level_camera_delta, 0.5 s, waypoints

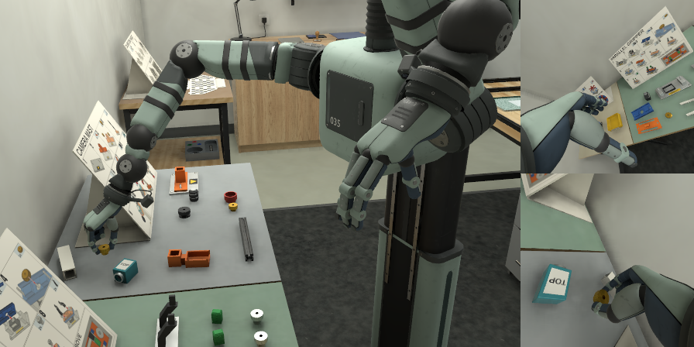R -388 655 1027, -1 100 -1, -83 -1 -56, 10, tips 13 23 104, 13 55 105, 5 36 54, -8 34 49. L 124 269 501, 0 100 0, 87 0 49, 81, tips 13 10 103, 18 -89 104, 3 -89 105, -11 -90 102. Base. Camera 710, -1 42 91, 100 3 0

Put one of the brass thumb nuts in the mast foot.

R593461585501500500490t501512497i501488497m500500499r500500499 L501499501 B500501500
